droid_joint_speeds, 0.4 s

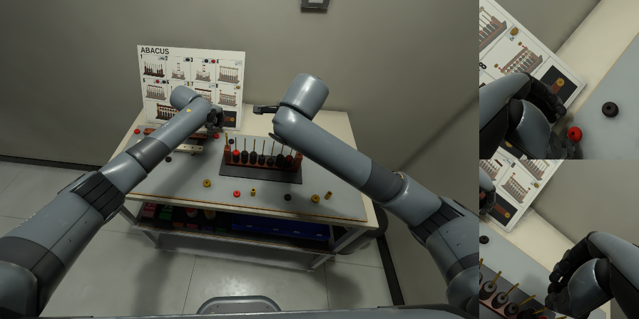R joints 34 41 -39 118 22 -93 63, 576 -136 194, 1 0 -100, 99 -14 1, 16, tips 16 28 124, 25 60 125, 6 62 124, -13 41 61. L joints 49 22 -42 63 41 -53 10, 728 76 62, 1 0 -100, -88 47 -1, 35, tips 17 -21 123, 26 -72 125, 6 -72 125, -13 -40 67. Torso joints 687. Camera 125 -2 634, 61 -2 -79, -3 -100 0

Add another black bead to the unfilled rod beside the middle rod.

[0.01, -0.07, -0.08, 0.02, -0.08, -0.06, 0.08, 0.99, 0.000, 0.000, 0.000, 0.000, 0.000, 0.000, 0.000, 0.000, 0.000, 0.000, 0.000, 0.000, 0.00, 0.00, 0.00, 0.00, 0.00, 0.00, 0.00, 0.64, 0.000, 0.000, 0.000, 0.000, 0.000, 0.000, 0.000, 0.000, 0.000, 0.000, 0.000, 0.000, 0.000]
